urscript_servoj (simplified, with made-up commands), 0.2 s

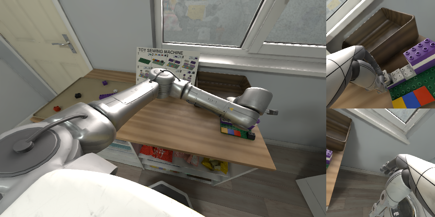R joints 36 125 -37 118 -84 48 -140, 464 -470 247, 0 0 -100, 97 -26 0, 104, tips 9 -10 133, 25 112 135, 7 113 135, -11 113 131. L joints 80 13 -78 99 44 -99 109, 603 -143 70, -1 0 -100, -98 -18 1, 0, tips 19 -43 120, 20 -58 121, 7 -47 70, -11 -45 62. Torso joints 637. Base. Head 24 48. Camera 127 29 533, 61 27 -74, 41 -91 0
right: servoj([0.6215, 2.1777, -0.6440, 2.0562, -1.4664, 0.8333, -2.4454])
right: rq_move(0)
right: set_thumb([0.009, -0.010, 0.133])
right: set_index([0.025, 0.112, 0.135])
right: set_middle([0.007, 0.113, 0.135])
right: set_ring([-0.011, 0.113, 0.131])
left: servoj([1.3909, 0.2347, -1.3684, 1.7246, 0.7633, -1.7268, 1.8965])
left: rq_move(255)
left: set_thumb([0.019, -0.043, 0.120])
left: set_index([0.020, -0.058, 0.121])
left: set_middle([0.007, -0.047, 0.070])
left: set_ring([-0.011, -0.045, 0.062])
set_torso([0.637])
set_base([0.000, 0.000, 0.0000])
set_head([0.4179, 0.8372])

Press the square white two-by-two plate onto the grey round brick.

right: servoj([0.6216, 2.1788, -0.6459, 2.0570, -1.4670, 0.8312, -2.4451])
left: servoj([1.4073, 0.2391, -1.3457, 1.7336, 0.7817, -1.7464, 1.8884])
left: rq_move(220)
left: set_thumb([0.015, -0.026, 0.122])
left: set_index([0.017, -0.076, 0.124])
left: set_middle([0.007, -0.046, 0.076])
left: set_ring([-0.011, -0.044, 0.068])
set_base([0.000, 0.000, -0.0001])
